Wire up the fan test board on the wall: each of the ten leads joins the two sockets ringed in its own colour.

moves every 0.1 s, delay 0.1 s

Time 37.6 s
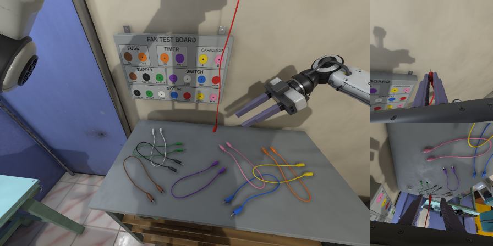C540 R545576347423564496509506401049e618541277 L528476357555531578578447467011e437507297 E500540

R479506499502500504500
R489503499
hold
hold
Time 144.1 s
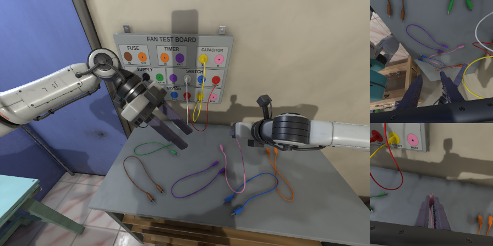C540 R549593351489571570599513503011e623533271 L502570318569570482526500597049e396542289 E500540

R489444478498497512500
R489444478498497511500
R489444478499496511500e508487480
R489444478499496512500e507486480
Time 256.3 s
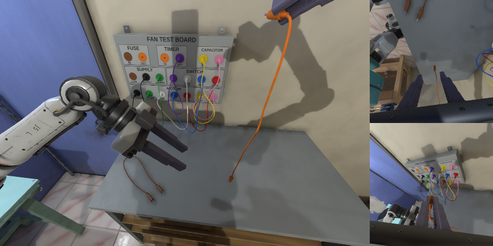C540 R535499318447558562580558514010e623512265 L499577307570571495508500600049e392563280 E500540

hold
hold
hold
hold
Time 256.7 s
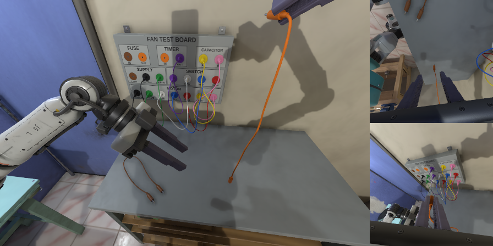C540 R535499318447558562580558514010e623512265 L499577307570571495508500600049e392563280 E500540

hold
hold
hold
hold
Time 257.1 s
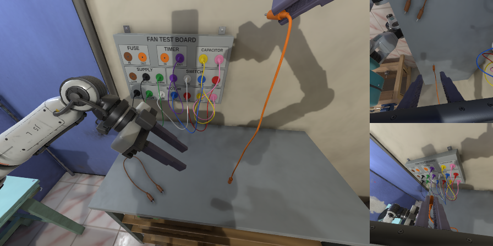C540 R535499318447558562580558514010e623512265 L499577307570571495508500600049e392563280 E500540

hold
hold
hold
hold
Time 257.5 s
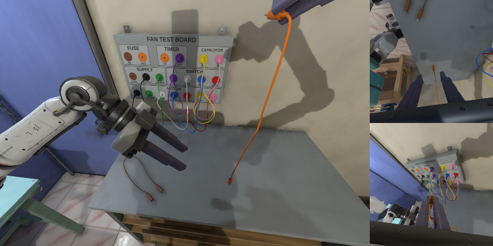C540 R535499318447558562580558514010e623512265 L499577307570571495508500600049e392563280 E500540

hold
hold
L506505500500500499500
L513511500501500499500
L521517499502500498500
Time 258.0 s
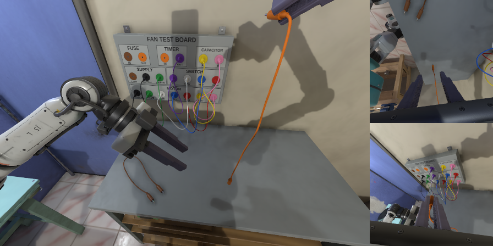C540 R535499318447558562581558514010e623512265 L501578307571570495508500600049e394565281 E500540

L527523498502500498500
L534529498502500497500
L539533499502500497500
L537531499502500497500
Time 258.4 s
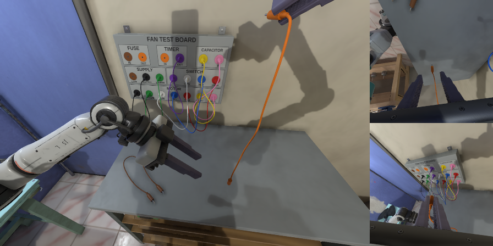C540 R535499318447558562581558514010e622512265 L514589306573568496508497600049e402573282 E500540

L531526499503500497500
L522519499
L515512499501499499500
L508506499
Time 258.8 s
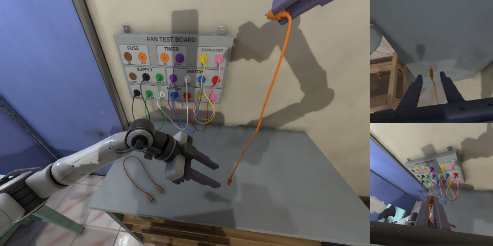C540 R535499318447558562581558514010e622512265 L526599306575566498508494599049e408578282 E500540

hold
hold
L504502500
L509504499500500501500
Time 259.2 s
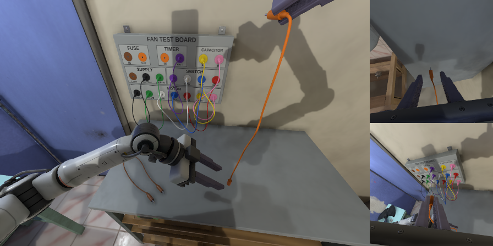C540 R535499318447558562581558514010e623512265 L528601306576565499508493599049e410580282 E500540

L513507498499500501500
L515510498499500501500
L513510498
L509507500
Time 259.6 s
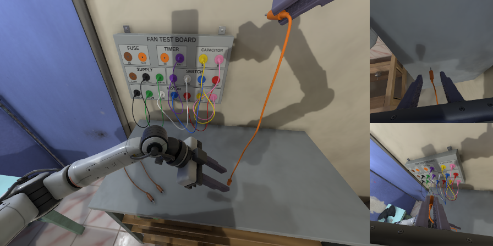C540 R535499318447558562581558514010e622512265 L534604305575567498508494600049e415581284 E500540

L505504499
hold
L500500500
L500500501500500500460
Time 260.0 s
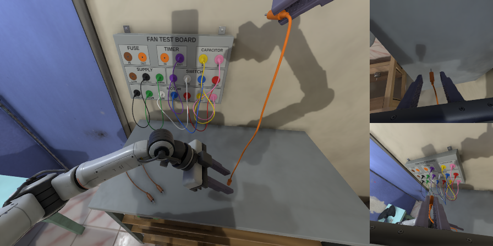C540 R535499318447558562581558514010e622512265 L536606305575566498508494600049e417582284 E500540

L500500501500500500460
L500499500500500500460
L500499500500500500460
L500500500500500500475
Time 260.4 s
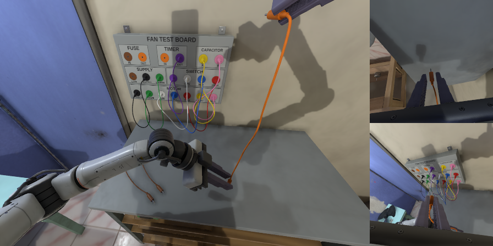C540 R535499318447558562580558514010e622512265 L536606305575567498508494600011e417582284 E500540

hold
hold
hold
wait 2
R498501502 L495495501502501501500
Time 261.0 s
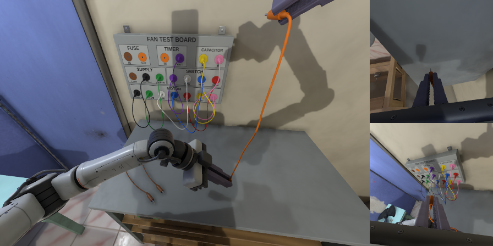C540 R535499318447558562580558514010e623512265 L536606305575567498508494600010e417582284 E500540

R496502504 L489490502505502502500
R494504505501499500500 L481483503508503503500
R492505506 L475477504511504504500e481479506
R491506507501499501500 L469470506514506505500
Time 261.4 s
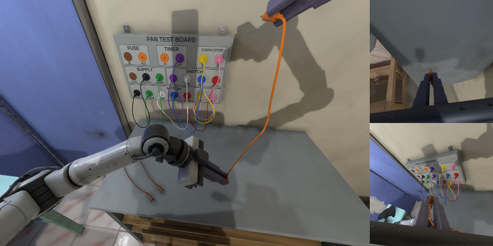C540 R533500320447558562580557515010e622512266 L531601306573569501510487599010e413579285 E500540

R489508509501499501500 L464465509516507506500
R487510511501499502500 L461463512517507506500
R486510512502499502500 L461463514517507506500
R484512514502499502500 L461464516518507506500
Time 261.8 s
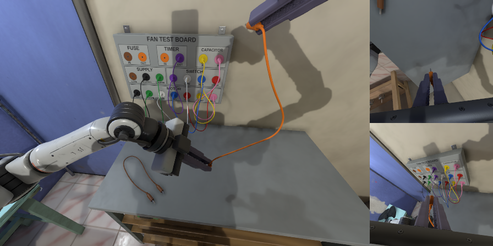C540 R528504324445556562579559517010e621515269 L513584310567573513523463590010e399563286 E500540

R483513516501500502500 L462465518518507507500
R481514517501501502500 L462465521518507507500
R481514517501501503500 L462465523518507506500
R481515516500501503500 L462466526517507506500
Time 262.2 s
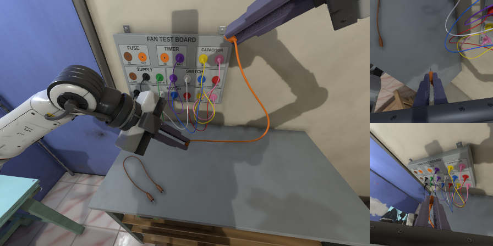C540 R520509331443553563577561518010e617517274 L496568319561574527537443573010e389553282 E500540

R481514517500502503500 L463467528517507506500
R481514518500503503500e490500511 L464468530518506506500
R482515517499504503500 L465468531518506506500
R482514517499505503500 L465469533518507506500
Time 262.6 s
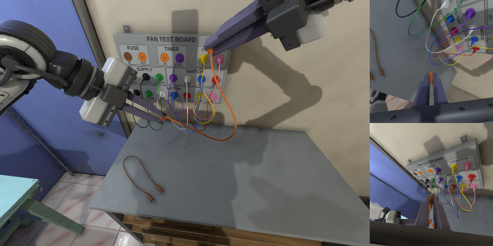C540 R511516339443551565575565515010e613518279 L480554331558571541549430552010e383547277 E500540

R482514517499505503500 L465470536518507506500
R482515517499505502500 L466471537518506506500
R483515517499506502500 L467471538518506506500
R484514517499507502500 L468472540517506506500
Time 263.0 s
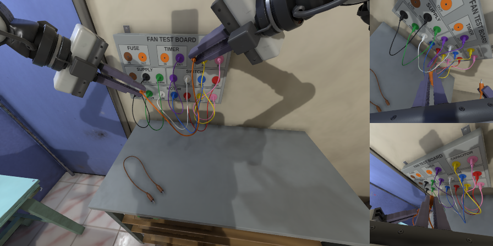C540 R503523347447550568573567508010e606519286 L464541347557563552560425526010e380544274 E500540

R484513516499507502500 L469474542517506505500
R486512515499506502500 L472477544517506505500
R487512513499505501500 L476480545516505505500
R489509511499505501500 L490492543512503504500
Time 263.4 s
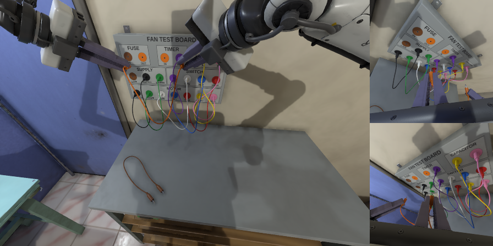C540 R496528354452550572572570500010e598519291 L451529366558554561568426501010e382542277 E500540

R491508510500505501500 L505504538507502503500
R493507508500504501500 L513510530504501501500
R494506506500503500500 L514511521
R495504505500503500500 L512510515
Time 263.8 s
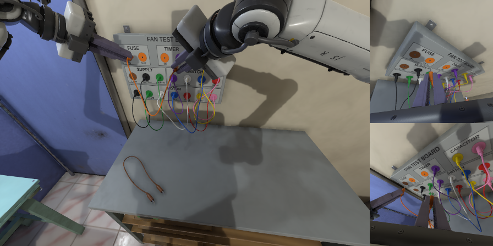C540 R492532358456550575571571494010e592520294 L452531381558550564570429492010e389543283 E500540

R496503504 L509508511
L505505506
L502502502
hold
